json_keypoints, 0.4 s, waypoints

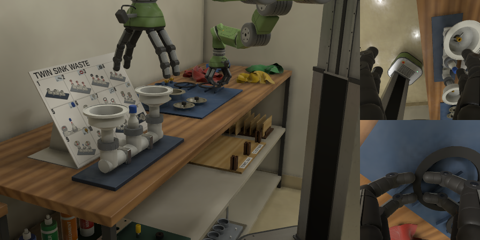R 123 -626 33, 0 0 -100, 99 11 0, 10, tips 18 -14 130, 18 12 130, -18 12 130, -18 -13 130. L 679 267 310, 0 0 -100, 62 -78 0, 126, tips 18 74 147, 18 -74 147, -18 -74 147, -18 74 147. Base. Camera 888 1216 492, -28 -91 -31, -96 29 0
{"right": {"points": [123.1, -626.3, 152.6, 107.9, -627.8, 32.7, 138.1, -624.5, 32.6], "thumb": [18.4, -13.9, 130.0], "index": [18.4, 12.4, 130.0], "middle": [-18.4, 12.0, 130.4], "ring": [-18.4, -12.6, 130.4]}, "left": {"points": [678.9, 267.2, 429.6, 724.3, 210.0, 309.6, 633.3, 324.4, 309.6], "thumb": [18.4, 74.0, 146.6], "index": [18.4, -74.1, 146.5], "middle": [-18.4, -74.1, 146.5], "ring": [-18.4, 74.1, 146.5]}, "base": [0.0, 0.0, 0.000]}

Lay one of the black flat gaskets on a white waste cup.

{"right": {"points": [231.3, -529.5, 194.9, 221.9, -533.5, 74.9, 240.0, -524.9, 74.9], "thumb": [18.4, -11.9, 129.2], "index": [18.4, 8.1, 127.0], "middle": [-18.4, 7.3, 127.6], "ring": [-18.4, -7.9, 127.5]}, "left": {"points": [679.5, 268.7, 428.8, 725.0, 211.3, 308.9, 634.0, 325.7, 308.7]}, "base": [0.0, -0.1, 0.000]}
